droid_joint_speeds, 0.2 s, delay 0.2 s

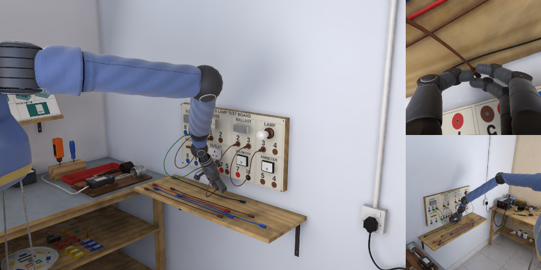R joints 82 47 -119 75 -37 -24 78, 959 -544 862, 48 -24 -85, 72 66 22, 0, tips 0 -10 158, 15 14 161, -15 3 157. Torso joints 887. Base. Camera -832 -1059 1577, 92 31 -24, 32 -95 -1

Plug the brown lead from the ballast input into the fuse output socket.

[0.04, 0.13, -0.01, 0.15, 0.16, 0.04, -0.01, 1.00, 0.000, 0.006, -0.005, 0.000, -0.006, -0.005, 0.000, -0.006, -0.005, 0.000, 0.000, 0.000, 0.00]
